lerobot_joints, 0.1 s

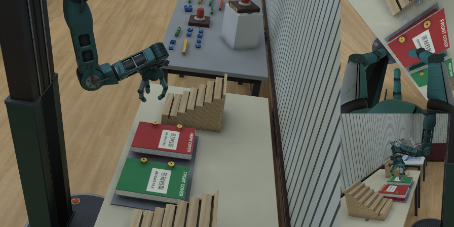R joints -30 -1 112 42 -105 104, 294 204 953, 0 0 -100, 48 -88 0, 60, tips 0 -38 152, 33 19 152, -33 19 152. Torso joints 832. Base. Camera 556 -1265 1900, -10 82 -57, 99 16 6
{"j1.pos": -29.7, "j2.pos": -1.2, "j3.pos": 111.7, "j4.pos": 41.7, "j5.pos": -104.9, "j6.pos": 104.3, "grip.pos": 40, "thumb_x.pos": 0.0, "thumb_y.pos": -38.1, "thumb_z.pos": 152.5, "index_x.pos": 33.2, "index_y.pos": 19.2, "index_z.pos": 152.2, "middle_x.pos": -32.9, "middle_y.pos": 19.0, "middle_z.pos": 152.2, "t1.pos": 832.0, "forward.pos": 0.0, "left.pos": 0.0, "turn_left.pos": 0.0}

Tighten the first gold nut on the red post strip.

{"j1.pos": -29.7, "j2.pos": -1.1, "j3.pos": 112.1, "j4.pos": 41.9, "j5.pos": -105.4, "j6.pos": 104.8, "grip.pos": 41, "thumb_x.pos": 0.0, "thumb_y.pos": -38.1, "thumb_z.pos": 152.4, "index_x.pos": 33.4, "index_y.pos": 19.0, "index_z.pos": 152.1, "middle_x.pos": -33.1, "middle_y.pos": 18.8, "middle_z.pos": 152.1, "t1.pos": 832.0, "forward.pos": 0.1, "left.pos": 0.0, "turn_left.pos": 0.0}
